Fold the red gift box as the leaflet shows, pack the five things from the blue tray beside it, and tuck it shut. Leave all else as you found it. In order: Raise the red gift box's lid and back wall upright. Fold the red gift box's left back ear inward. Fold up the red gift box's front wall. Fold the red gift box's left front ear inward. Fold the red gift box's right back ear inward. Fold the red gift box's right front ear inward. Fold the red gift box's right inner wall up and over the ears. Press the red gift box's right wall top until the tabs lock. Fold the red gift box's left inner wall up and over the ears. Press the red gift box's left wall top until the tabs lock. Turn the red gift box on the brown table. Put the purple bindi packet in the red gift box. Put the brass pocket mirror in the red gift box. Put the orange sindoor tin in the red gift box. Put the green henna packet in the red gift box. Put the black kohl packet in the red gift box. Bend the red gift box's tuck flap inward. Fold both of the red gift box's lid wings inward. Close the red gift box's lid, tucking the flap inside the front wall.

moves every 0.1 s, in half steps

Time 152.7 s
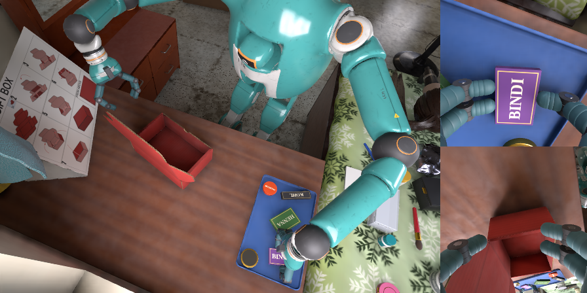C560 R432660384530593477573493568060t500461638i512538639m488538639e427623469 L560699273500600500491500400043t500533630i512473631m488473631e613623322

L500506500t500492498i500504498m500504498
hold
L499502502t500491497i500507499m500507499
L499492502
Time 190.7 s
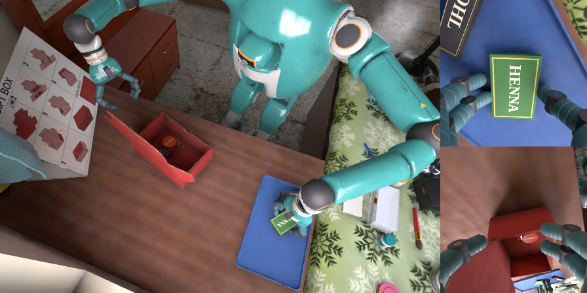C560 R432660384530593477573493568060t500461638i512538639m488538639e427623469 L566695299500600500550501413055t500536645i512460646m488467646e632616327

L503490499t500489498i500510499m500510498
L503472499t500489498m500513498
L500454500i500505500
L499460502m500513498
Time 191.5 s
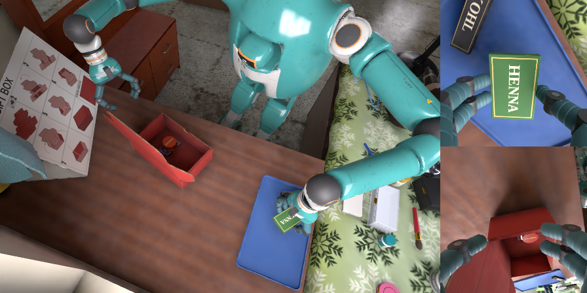C560 R432660384529593477574493567060t500461638i512538639m488538639e427623469 L566687299500600500550500413050t500534645i512466647m488467647e634612327

L497488501
L496466503500498500500
L480454517500494500500e489478495
L451458538500488500500
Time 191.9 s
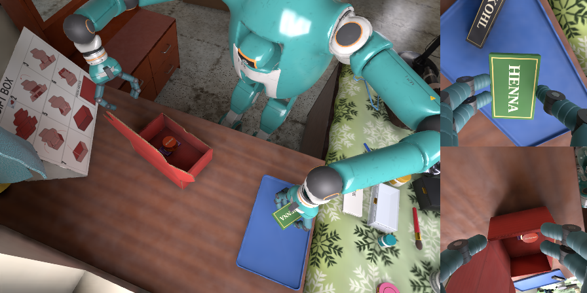C560 R432660384529593477573494568060t500461638i512538639m488538639e427623469 L563680301500600500552500415050t500534645i512466647m488467647e633610327

L430468554500482500500
L419478562503480499500
L415478565502478501500
L415480566500478500500
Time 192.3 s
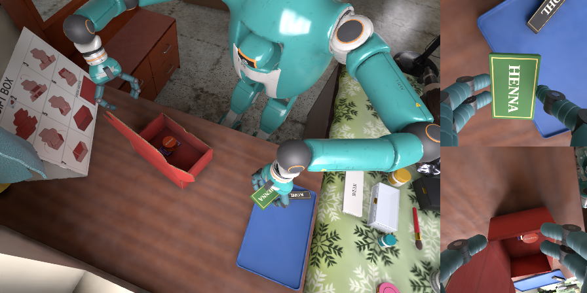C560 R432660384529593477573493568060t500461638i512538639m488538639e427623469 L545674315500600500565500424050t500534645i512466647m488467647e622613323

L415482566500480500500
L412484563502482501500
L409490559502486501500
L407496554502492501500
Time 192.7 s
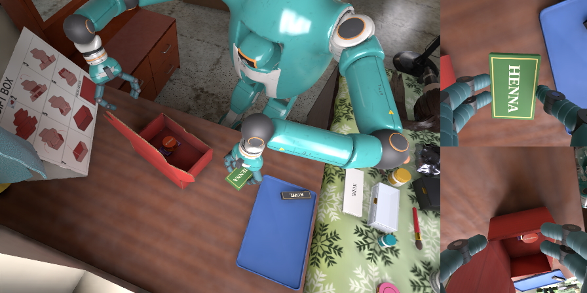C560 R432660384529593477573493567060t500461638i512538639m488538639e427623469 L526672328500600500573500432050t500534645i512466647m488467647e603618320

L404498552500494500500e397510504
L402498551500496500500
L402498551500496500500
L403498549502494501500
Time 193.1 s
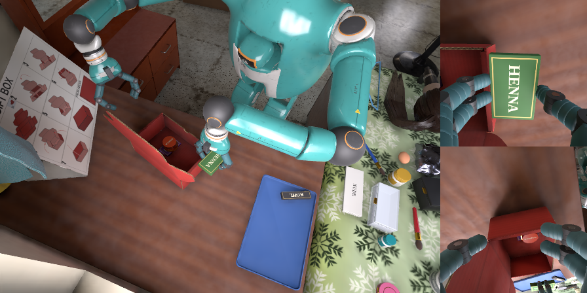C560 R432660384529593477573493567060t500461638i512538639m488538639e427623469 L505671339500600500576500435050t500534645i512466647m488467647e580620322

L405498550502494501500
L404500552499496502500
L410508544499496502500
L424524531
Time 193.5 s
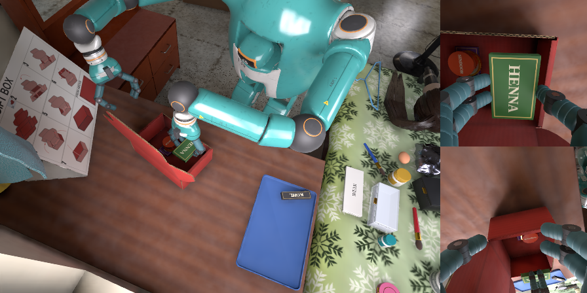C560 R432660384529593477573493567060t500461638i512538639m488538639e427623469 L485673349500600501578500438050t500534645i512466647m488467647e559621331

L445548510499498502500
L472578488499498502500
L490588479
L497574483
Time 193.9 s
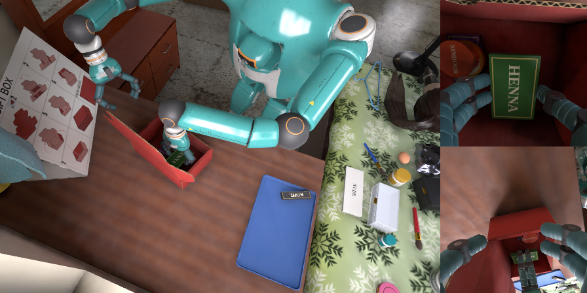C560 R432660384529593477573493568060t500461638i512538639m488538639e427623469 L479688347500600500579500439050t500534645i512466647m488467647e553627337

L499552493
L499534497
L501522498t500494499i500502499m500507499
L501508498500500500500t500501500i500501500m500501500
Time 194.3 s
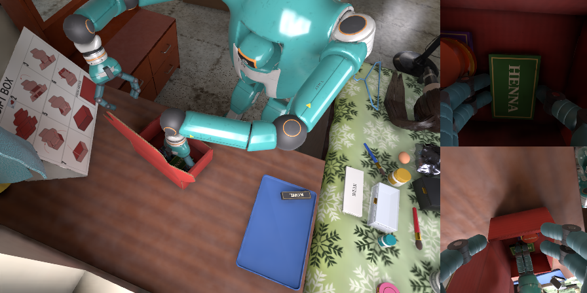C560 R432660384529593477573493568060t500461638i512538639m488538639e427623469 L479695347500600500579500438051t500534645i512466647m488467647e553631338

Lt500502500i500498500m500499500
Lt500502500i500497500m500497500
L500500500t500503500i500496500m500496500
Lt500505500i500494500m500494500
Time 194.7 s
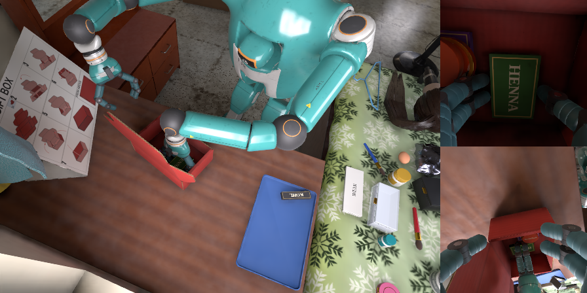C560 R432660384529593477573493567060t500461638i512538639m488538639e427623469 L479695347500600500579500438057t500537645i512463647m488464647e553631338

Lt500506500
Lt500505500i500496500m500497500
Li500497500
Lt500502500i500497500
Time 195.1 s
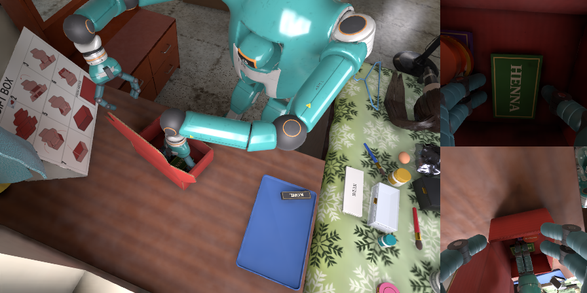C560 R432660384530593477573493567060t500461638i512538639m488538639e427623469 L479695347500600500579500438065t500542645i512459647m488460647e553631338

hold
hold
hold
L500484500i500499500e499486493
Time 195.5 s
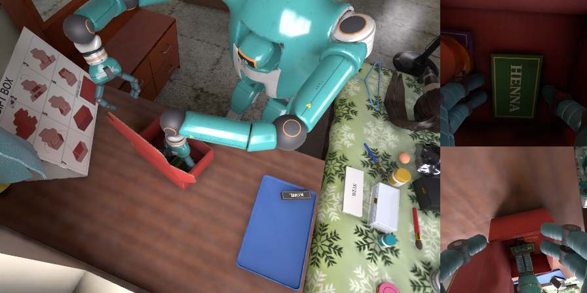C560 R432660384530593477573493567060t500461638i512538639m488538639e427623469 L479695347500600500579500438066t500542645i512458647m488460647e553631338

L502466501
L503440508t500499500i500501500
L502418519i500502500
L505406525
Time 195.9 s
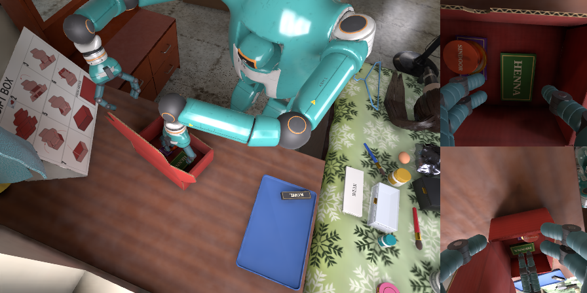C560 R432660384529593477573493568060t500461638i512538639m488538639e427623469 L479680349500600500579500438066t500542645i512459647m488460647e553625336

L515412523500502500500t500496500i500504500m500504500
L547442513500508500500t500488500i500512500m500512500
L580474498501514498500t500488500i500512500m500512500
L598496487501518498500t500489500i500512500m500511500
